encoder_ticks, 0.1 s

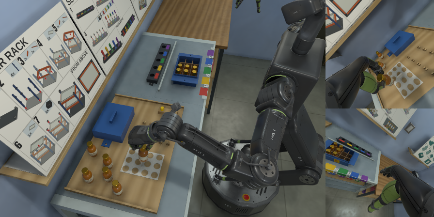R joints 48 99 -1 124 103 -93 34, 313 -371 1168, 0 0 -100, 100 0 0, 96, tips 15 -12 123, 21 106 124, 4 106 125, -13 107 122, -28 104 102. L joints 126 98 -105 93 86 -73 -1, 402 574 1033, 1 1 -100, -100 -7 -1, 18, tips 15 -30 124, 24 -62 125, 6 -64 125, -10 -43 56, -22 -42 51. Torso joints 389. Base. Camera 112 956 1778, 32 -58 -75, -88 -48 0
2589,3175,2036,3461,3217,991,2430,96,15,-12,123,21,106,124,4,106,125,-13,107,122,-28,104,102,3478,3162,849,3106,3031,1219,2036,18,15,-30,124,24,-62,125,6,-64,125,-10,-43,56,-22,-42,51,389,0,0,2048

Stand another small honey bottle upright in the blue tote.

2590,3175,2035,3461,3217,991,2430,96,15,-12,123,21,106,124,4,106,125,-13,107,122,-28,104,102,3453,3152,861,3205,3025,1224,2125,3,16,-42,121,23,-56,124,6,-57,123,-10,-44,56,-21,-41,51,389,0,0,2048
